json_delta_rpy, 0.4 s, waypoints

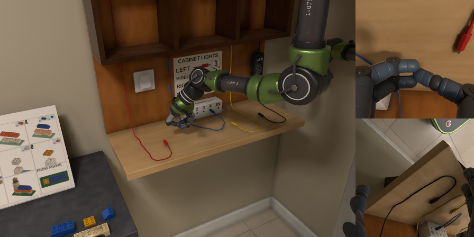R 431 -187 80, 4 35 -94, -83 53 16, 126, tips 0 -75 146, 12 74 147, -12 74 147. L 455 393 53, 36 -6 -93, 8 100 -4, 0, tips 0 6 129, 12 -3 130, -12 -3 130. Base. Camera -464 768 590, 83 -33 -45, -39 -92 -4

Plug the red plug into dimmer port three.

{"right": {"position": {"x": 0.0, "y": -0.1, "z": -0.1}}, "left": {"position": {"x": -21.8, "y": 59.4, "z": -18.3}, "rotation": {"roll": 2.1, "pitch": 10.8, "yaw": 0.2}, "grip": 0.17, "thumb": {"thumb_x": 0.0, "thumb_y": 14.5, "thumb_z": 1.0}, "index": {"index_x": 0.0, "index_y": -15.0, "index_z": 0.5}, "middle": {"middle_x": 0.0, "middle_y": -16.3, "middle_z": 1.0}}, "base": {"forward": 0.1, "left": 0.0, "turn_left": 0.0}}
